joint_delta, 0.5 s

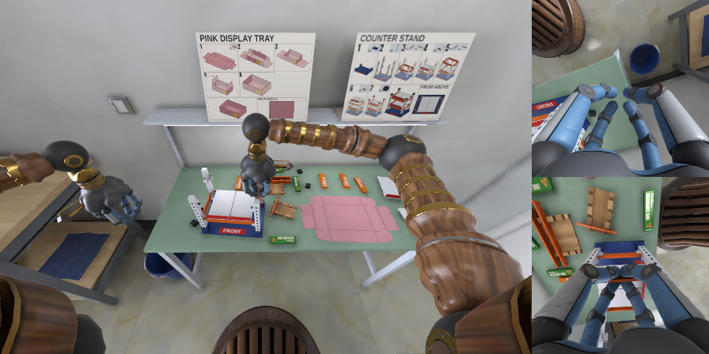R joints 23 84 -85 111 87 -96 -42, 569 31 213, -2 0 -100, -62 78 1, 10, tips 0 -14 179, 14 -2 178, -2 15 179, -16 2 179. L joints 93 97 -98 124 91 -79 -35, 474 521 187, 0 0 -100, -42 91 1, 22, tips 0 21 179, 21 0 178, 0 -20 179, -21 0 179. Torso joints 319. Base. Head 0 46. Camera 116 3 765, 69 0 -72, 0 -100 0

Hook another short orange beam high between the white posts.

R500499499500500500500512t500494500i506501500m501506500r495499500 L500500500500500500500499t500500499i501500500m500499500r500500500 B500500500
